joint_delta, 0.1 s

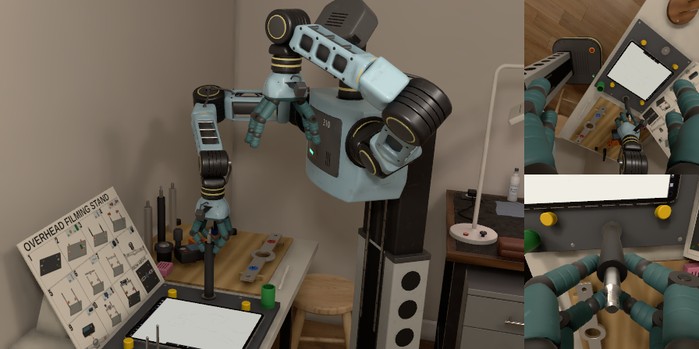R joints 91 30 -108 113 -96 73 -60, 381 -64 156, 0 0 -100, 81 -59 0, 18, tips 18 -17 130, 19 17 130, -19 4 125, -19 -5 126. L joints 153 61 -107 116 -45 111 59, 312 236 512, 0 0 -100, 100 0 0, 112, tips 19 66 131, 19 -66 131, -19 -66 131, -19 66 131. Torso joints 744. Base. Camera 753 1418 820, -31 -91 -29, -95 31 4

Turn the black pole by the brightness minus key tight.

R493487507504497505857485t500528485i500459473m500474481r500527481 L500501500501500500500500 B500500500
